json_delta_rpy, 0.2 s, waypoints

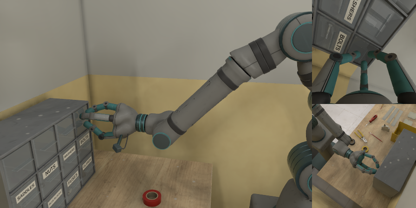R 708 -76 256, 100 0 0, 0 0 100, 26, tips 0 -23 179, 20 12 179, -19 12 179. Camera 292 640 578, 22 -92 -33, -97 -23 -1

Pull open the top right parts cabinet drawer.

{"arm": {"position": {"x": 2.9, "y": -0.7, "z": -0.6}, "rotation": {"roll": 0.0, "pitch": 0.1, "yaw": 0.0}, "grip": 0.11, "thumb": {"thumb_x": 0.0, "thumb_y": 4.0, "thumb_z": 0.0}, "index": {"index_x": -4.0, "index_y": -3.0, "index_z": 0.0}, "middle": {"middle_x": 4.0, "middle_y": -2.0, "middle_z": 0.0}}}
